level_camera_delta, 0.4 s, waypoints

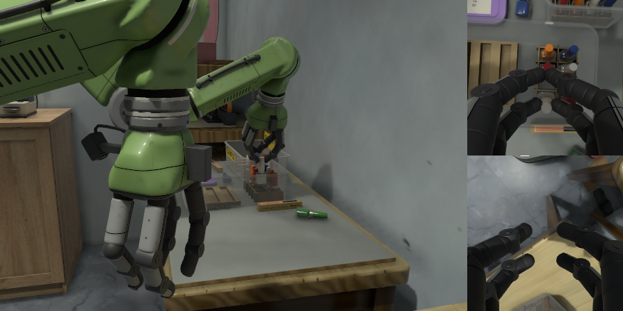R -71 203 337, -1 100 0, 38 0 92, 24, tips 18 -20 147, 18 20 147, -18 20 146, -18 -20 146. L 67 206 886, -11 90 43, 97 0 25, 0, tips 19 6 146, 18 -7 146, -18 -10 147, -18 14 147. Base. Camera 337, 0 23 97, 100 -1 0

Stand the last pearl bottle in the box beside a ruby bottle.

R500500500500500500501t500500500i500500500m500500500r500500500 L500505499500500500501t500498500i500504499m500506498r500494498 B500500500
